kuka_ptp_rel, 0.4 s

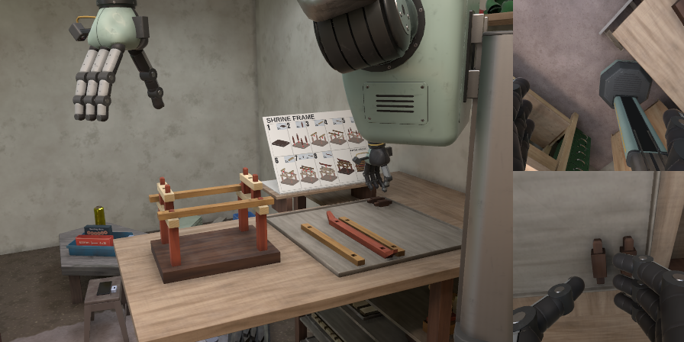R joints 83 84 -129 64 -50 10 117, 286 -757 85, -8 -12 -99, 77 -63 1, 28, tips 0 -23 145, 23 23 147, 0 22 147, -23 22 147. L joints -15 138 28 121 -67 41 -122, 429 314 486, 0 0 -100, 0 -100 0, 126, tips 0 76 145, 23 -74 147, 0 -74 147, -23 -74 147. Torso joints 927. Base. Camera -117 880 559, 47 -85 -24, -88 -48 -3

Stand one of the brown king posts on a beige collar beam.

R: PTP_REL {A1 -8.83, A2 -1.95, A3 5.81, A4 -2.36, A5 2.67, A6 1.26, A7 0.94}
R: GRIP(27.7)
L: PTP_REL {A1 -0.14, A2 0.05, A3 0.03, A4 -0.04, A5 0.07, A6 -0.05, A7 0.05}
